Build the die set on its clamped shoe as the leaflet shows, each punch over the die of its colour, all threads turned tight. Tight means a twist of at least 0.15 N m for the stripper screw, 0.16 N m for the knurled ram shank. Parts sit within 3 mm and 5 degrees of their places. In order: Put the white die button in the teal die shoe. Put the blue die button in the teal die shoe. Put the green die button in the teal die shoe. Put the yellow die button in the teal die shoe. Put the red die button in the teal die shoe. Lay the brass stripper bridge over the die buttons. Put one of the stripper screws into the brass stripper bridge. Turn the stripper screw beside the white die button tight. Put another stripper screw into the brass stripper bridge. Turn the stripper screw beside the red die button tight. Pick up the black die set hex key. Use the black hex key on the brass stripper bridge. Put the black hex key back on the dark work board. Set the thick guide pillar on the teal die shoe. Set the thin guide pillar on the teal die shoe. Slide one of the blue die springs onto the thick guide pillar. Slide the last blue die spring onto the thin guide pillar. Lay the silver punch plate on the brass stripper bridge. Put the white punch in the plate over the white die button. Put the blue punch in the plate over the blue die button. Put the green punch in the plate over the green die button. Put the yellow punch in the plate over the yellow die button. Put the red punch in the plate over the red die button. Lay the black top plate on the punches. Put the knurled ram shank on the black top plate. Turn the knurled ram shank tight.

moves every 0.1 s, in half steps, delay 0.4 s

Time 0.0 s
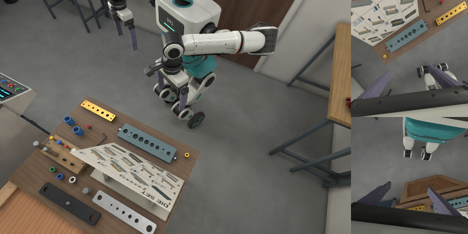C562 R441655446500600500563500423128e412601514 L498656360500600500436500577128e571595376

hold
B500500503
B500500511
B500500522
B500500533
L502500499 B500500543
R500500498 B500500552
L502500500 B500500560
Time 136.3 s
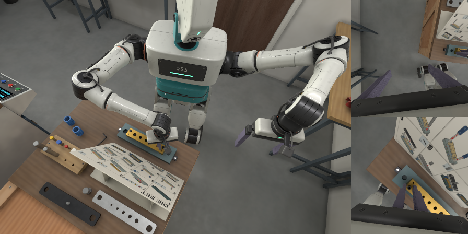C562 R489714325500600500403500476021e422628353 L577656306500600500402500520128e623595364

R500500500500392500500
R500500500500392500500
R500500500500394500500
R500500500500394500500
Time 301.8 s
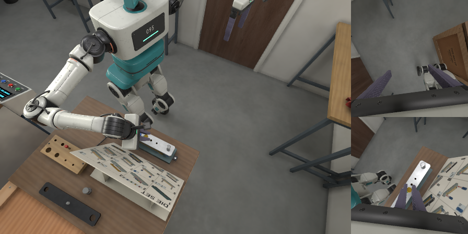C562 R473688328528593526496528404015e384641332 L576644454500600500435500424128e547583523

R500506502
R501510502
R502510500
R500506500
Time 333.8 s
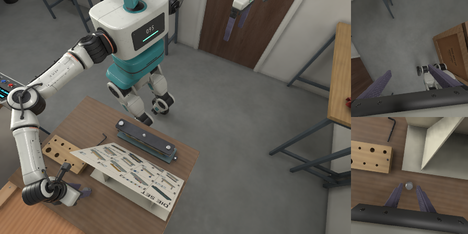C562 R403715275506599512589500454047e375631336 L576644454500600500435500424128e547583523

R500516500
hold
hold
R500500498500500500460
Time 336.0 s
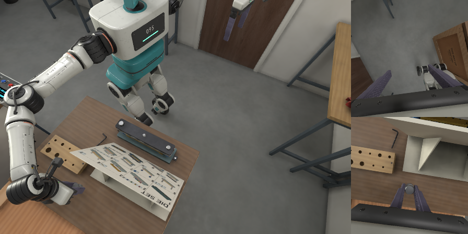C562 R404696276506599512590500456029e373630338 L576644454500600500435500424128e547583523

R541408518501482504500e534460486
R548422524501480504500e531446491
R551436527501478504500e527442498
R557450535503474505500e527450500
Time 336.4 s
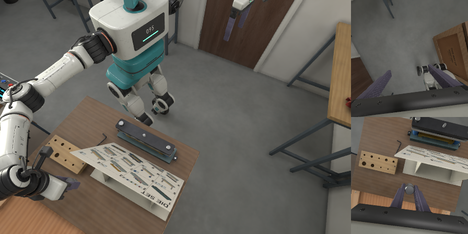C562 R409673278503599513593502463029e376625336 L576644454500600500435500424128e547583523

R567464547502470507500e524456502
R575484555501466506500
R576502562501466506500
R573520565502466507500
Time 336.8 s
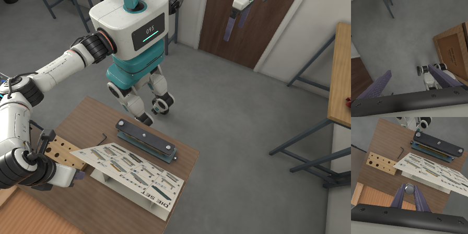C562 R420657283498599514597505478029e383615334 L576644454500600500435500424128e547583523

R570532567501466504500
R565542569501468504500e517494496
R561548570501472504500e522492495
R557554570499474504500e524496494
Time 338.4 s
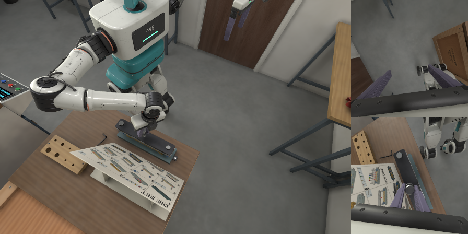C562 R466692334475597500583522552029e410608329 L576644454500600500435500424128e547583523

R500504500
R500508500
R500510500
R502506500
R502504500
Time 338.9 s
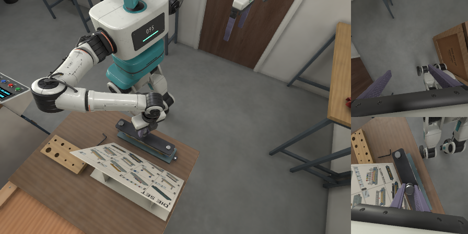C562 R466693335475597500583521552029e410609329 L576644454500600500435500424128e547583523

R502502500
R502500500
R503500503500498498500
R502500500506498491500
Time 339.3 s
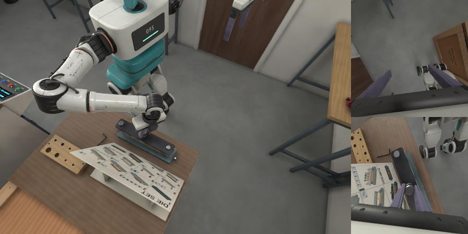C562 R466695335475597500583521552029e411610328 L576644454500600500435500424128e547583523

R500502500513500481500
R498502500516502477500
R498504500513500479500
R498508500509500488500
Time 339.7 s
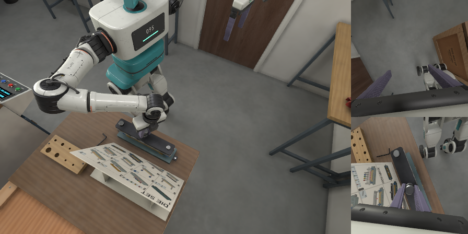C562 R467695335476597500582520553029e411610328 L576644454500600500435500424128e547583523

R500506500
R500504500500500500500
R500504500
hold
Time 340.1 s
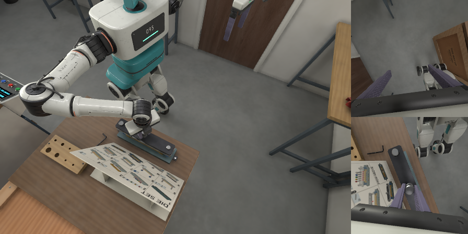C562 R466695335492599510584501554029e399614329 L576644454500600500435500424128e547583523

hold
R500502500500500500510
hold
hold
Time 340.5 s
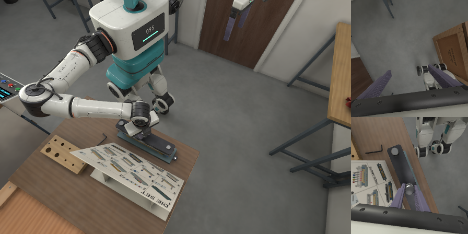C562 R466696335492599511584500554029e398616329 L576644454500600500435500424128e547583523

hold
R500500500
hold
R500498500499500498500
R500498500495500495500
R500496500491500494500
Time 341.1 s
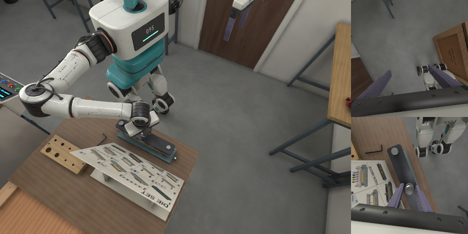C562 R466697335492599511584500554039e398616329 L576644454500600500435500424128e547583523

R500496500489500493500
R500496500489500493500
R500496500489500493500
R502498500493500496500
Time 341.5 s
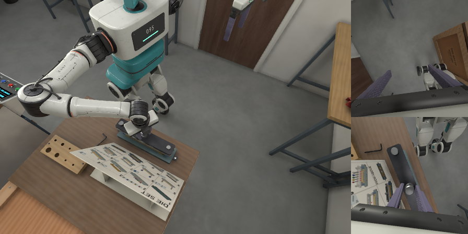C562 R466696335495599509584500554039e396616329 L576644454500600500435500424128e547583523

R500500500497500497500
R500500500
hold
hold
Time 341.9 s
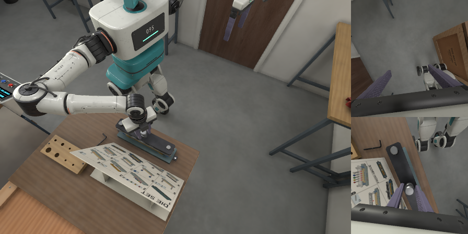C562 R466696335500600501584500554039e393617330 L576644454500600500435500424128e547583523

R500500500500490502500
R498502500500480502500
R500504500500478500500
R500504500500480500500
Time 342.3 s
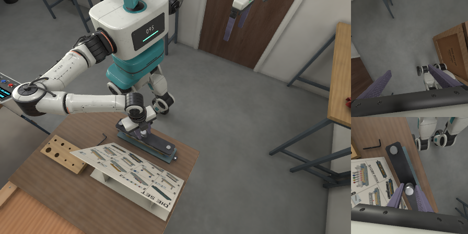C562 R466696335501600500584500554039e392617330 L576644454500600500435500424128e547583523

R500502500500486500500
hold
hold
R500500500500500500461
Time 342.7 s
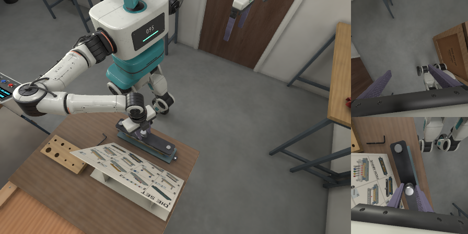C562 R466696335500600500576500565039e392617330 L576644454500600500435500424128e547583523

hold
hold
hold
hold
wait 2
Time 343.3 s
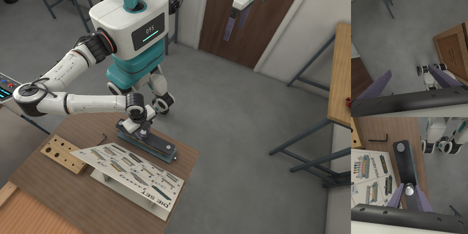C562 R466696335500600499573500568039e392617330 L576644454500600500435500424128e547583523

hold
R500500500500544500500e498492501
R500500500500588500500
R500500500500602500500e500510498
R500500500500602500500
R500500500502602499500
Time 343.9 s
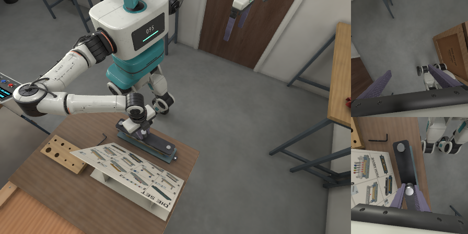C562 R466696335500600500576500565029e392617330 L576644454500600500435500424128e547583523

R500500500500602498500
R500500502500602500500e504494501
R500500500500602500500
R500500500500604500500
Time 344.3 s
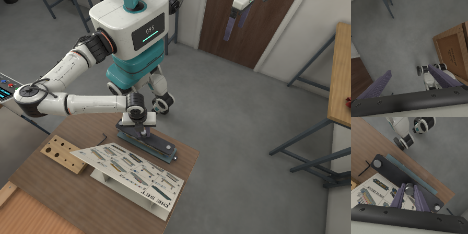C562 R466696335500600500600500494029e392618330 L576644454500600500435500424128e547583523

R500500500500604500500
R500500500500602500500e502496500
R500500500500602500500
R500500500500602500500
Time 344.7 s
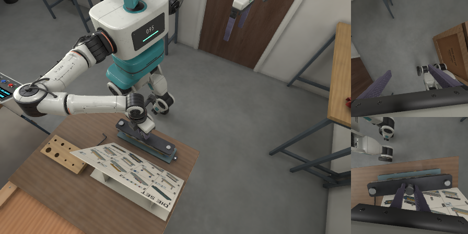C562 R466696335500600500567500426029e392618330 L576644454500600500435500424128e547583523

R500500500500602500500e498494501
R500500500500604500500
R500500500500604500500
R500500500500602500500
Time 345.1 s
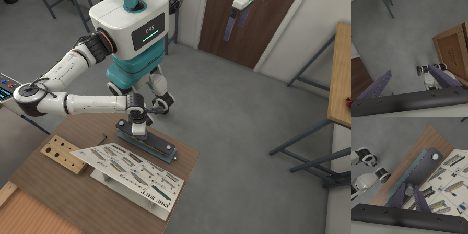C562 R466696335500600500495500400029e392617330 L576644454500600500435500424128e547583523

R500500500500602500500
R500500500498602500500
R500500500500602500500
R500500500500604500500
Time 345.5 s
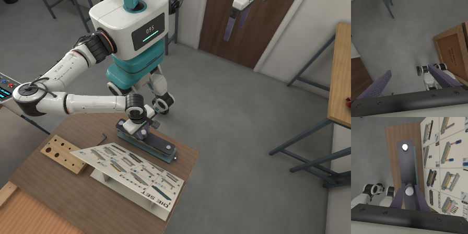C562 R466696335500600501426500432029e392617330 L576644454500600500435500424128e547583523

R500500500500604500500
R500500500500602500500
R500500500500602500500
R500500500500602500500e502494500
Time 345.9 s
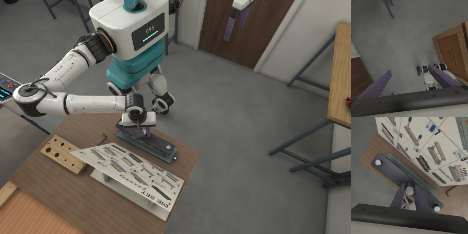C562 R466696335500600500400500503029e392618330 L576644454500600500435500424128e547583523

R500500500500596500510
R500500500500560500500
hold
hold
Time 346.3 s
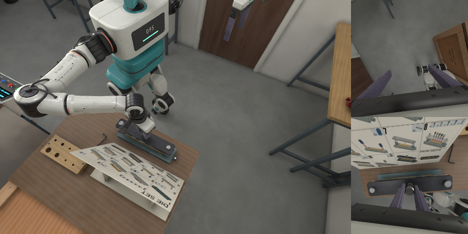C562 R466696335500600500431500573029e392618330 L576644454500600500435500424128e547583523

R500500500500494500500
R500500500500458500500
R500500500500418500500
R500500500500400500500e502498500
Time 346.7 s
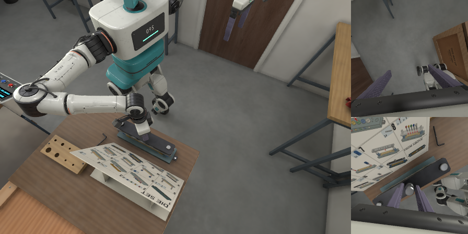C562 R466696335500600500461500592039e392618330 L576644454500600500435500424128e547583523

R500500500500398500500
R500498500500398500500
R500500500500398500500
R500500500500396500500e500500500
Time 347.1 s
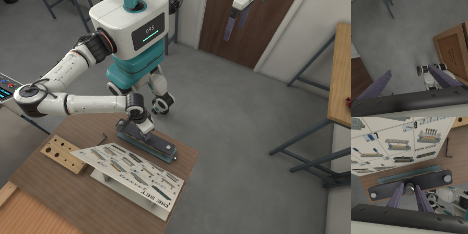C562 R466696335500600500428500569039e392618330 L576644454500600500435500424128e547583523

R500500500500396500500
R500500500500398500500
R500500500500398500500e500500500
R500500500500398500500
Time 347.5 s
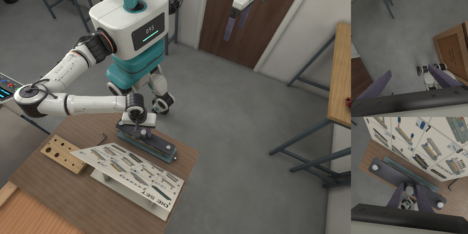C562 R466696335500600500400500498039e392619330 L576644454500600500435500424128e547583523

R500500500500398500500
R500500500500398500500
R500500500500398500500e502500500
R500500500500398500500
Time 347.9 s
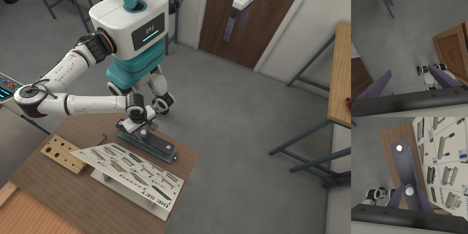C562 R466696335500600500430500428039e392619330 L576644454500600500435500424128e547583523

R500500500500398500500
R498500500502398500500e502498500
R500500498500396500500
R500500498500396500500
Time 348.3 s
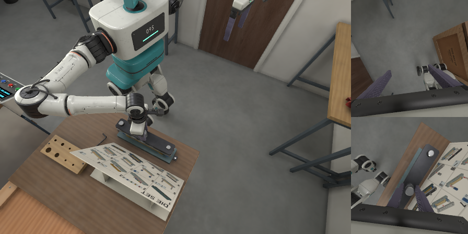C562 R466696335500600500500500400039e392619330 L576644454500600500435500424128e547583523

R500500502500398500500
R500500500500398500500e500498500
R500500500500398500500
R500500500500398500500
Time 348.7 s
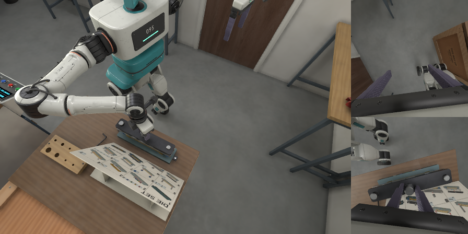C562 R466696335500600500571500429039e392619330 L576644454500600500435500424128e547583523

R498502500500398500500
R500500500500398500500e502498500
R500500500500404500500
R502498500500440500500
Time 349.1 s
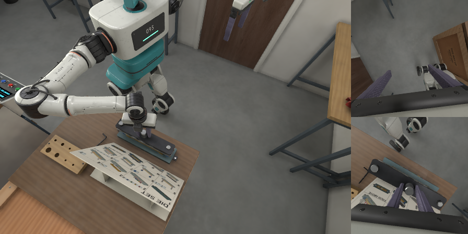C562 R467696335500600500600500499039e392620330 L576644454500600500435500424128e547583523

R500500500
hold
R500500500500500500461
hold
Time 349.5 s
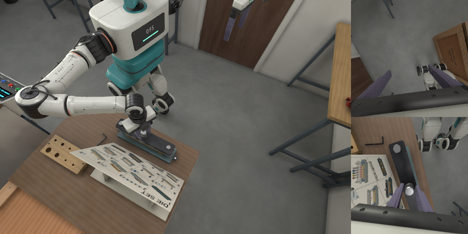C562 R466696335500600500576500565039e392620330 L576644454500600500435500424128e547583523

hold
hold
hold
hold
hold
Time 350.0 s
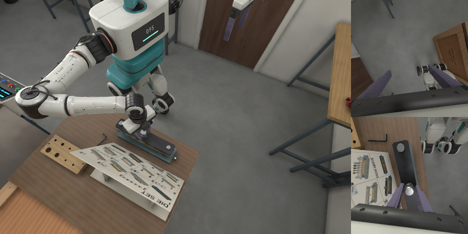C562 R466696335500600500573500568034e392620330 L576644454500600500435500424128e547583523

hold
R500500500500544500500
R500500500500586500500
R500500500500600500500e502496500
R500500500500602500500
R500500500500604500500
R500500500500604500500e502496500
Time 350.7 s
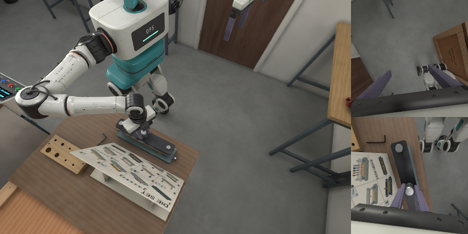C562 R466696335500600500582500557029e392621330 L576644454500600500435500424128e547583523

R500500500500602500500
R500500500500602500500
R500500500500602500500
R500500500500602500500e502494500
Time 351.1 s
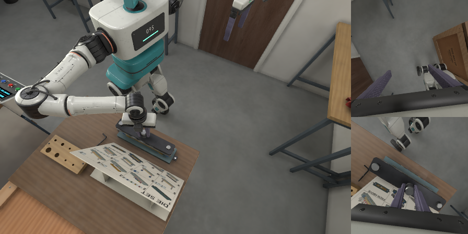C562 R466696335500600500599500484029e392620330 L576644454500600500435500424128e547583523

R500500500500604500500
R500500500502604500500
R500500500502602500500
R500500500500602500500e504494501
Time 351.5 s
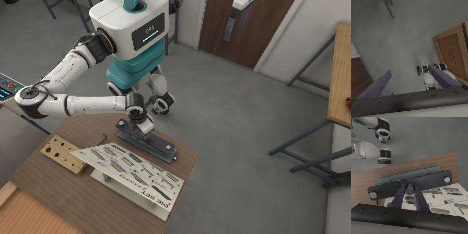C562 R466696335500600500559500420029e392620330 L576644454500600500435500424128e547583523

R500500500500602500500
R500500500500602500500
R500500500500604500500
R500500500500604500500e502496500
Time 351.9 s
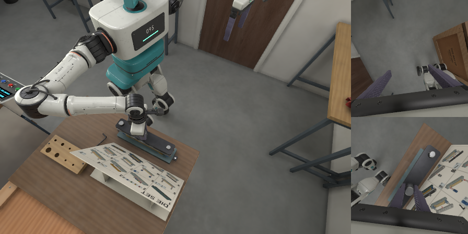C562 R466696335500600500486500401029e392620330 L576644454500600500435500424128e547583523

R500500500500602500500
R500500500500602500500
R500500500500602500500e498492501
R500500500500602500500
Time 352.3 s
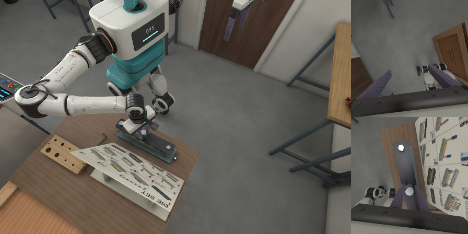C562 R466697335500600500420500440029e392619330 L576644454500600500435500424128e547583523

R500500500500602500500
R500500500500604500500
R500500500500604500500
R500500500498596500510e498492501
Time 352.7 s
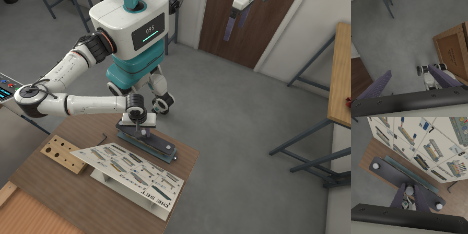C562 R466697335500600500401500513029e392618330 L576644454500600500435500424128e547583523

R500500500500558500500
R500500500500520500500
hold
hold
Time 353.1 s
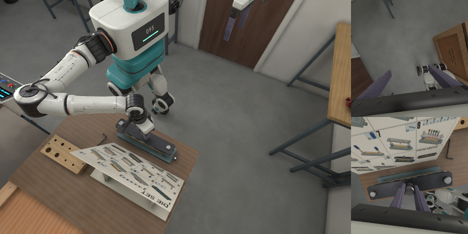C562 R466697335500600500439500579029e392618330 L576644454500600500435500424128e547583523

hold
R500500500500492500500
R500500500500456500500
R500500500500418500500
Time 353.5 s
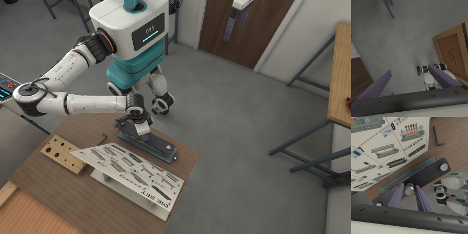C562 R466697335500600500462500592039e392617330 L576644454500600500435500424128e547583523

R500500500500402500500
R500500500500398500500
R500500500500398500500e500498500
R500500500500398500500
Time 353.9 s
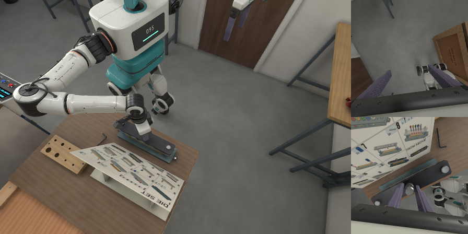C562 R466697335500600500449500586039e392617330 L576644454500600500435500424128e547583523

R500500500500398500500
R500502500500398500500
R500500500500398500500e502498500
R500500500500396500500
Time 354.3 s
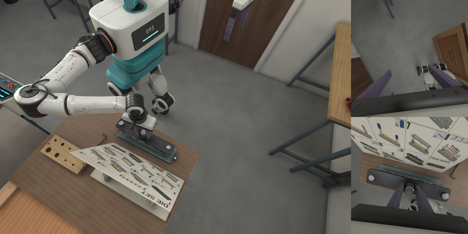C562 R466697335500600500404500527039e392618330 L576644454500600500435500424128e547583523

R500500500500396498500
R500500500500398500500
R500500500500398500500e500498500
R500500500500398500500
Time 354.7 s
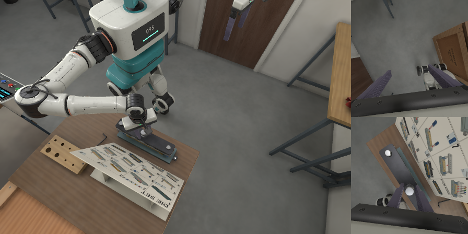C562 R466697335500600500412500452039e392619330 L576644454500600500435500424128e547583523

R500500500500398500500
R500500500500398500500
R500500498500398500500e500498500
R500500500500398500500
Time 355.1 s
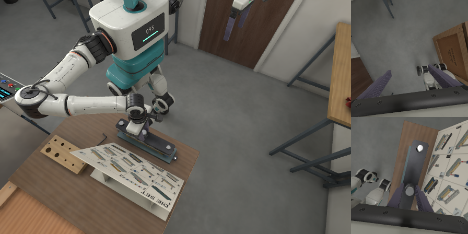C562 R466697335500600500472500404039e392619330 L576644454500600500435500424128e547583523

R500500500500398500500
R500500500500398500500
R500500500500398500500e502498500
R500500500500396500500
